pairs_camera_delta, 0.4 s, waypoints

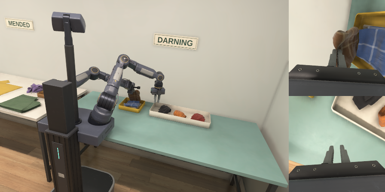R 105 46 1554, -8 91 40, 96 -3 26, 18. L -111 -56 1866, 17 20 96, -21 96 -16, 3. Base. Camera 861, 8 -92 -40

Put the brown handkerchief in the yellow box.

R: position x=+0 y=+0 z=+0 | L: position x=-21 y=+69 z=-41 rotation rx=-9.1 ry=-1.5 rz=+1.7 grip=+1 | base forward=+0 left=+0 turn_left=+0.0
